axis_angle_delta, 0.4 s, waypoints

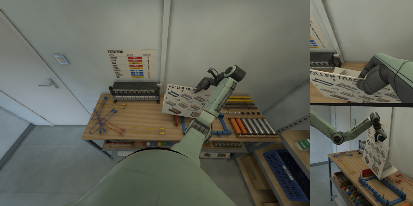R 680 -274 404, -6 52 -85, 93 -27 -24, 0, tips 18 45 148, 23 61 148, 8 54 77, -13 51 67. Base. Head 2 51. Camera 107 2 948, 63 3 -78, 4 -100 0

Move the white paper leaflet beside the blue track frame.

position: -1.4 -9.8 0.1; rotation: -0.02 -0.02 -1.00 15.8; thumb: 0.5 2.1 -0.8; index: 0.4 -1.9 -0.9; middle: 0.0 -0.1 0.0; ring: 0.0 0.1 0.0
base: 0.0 0.0 0.1
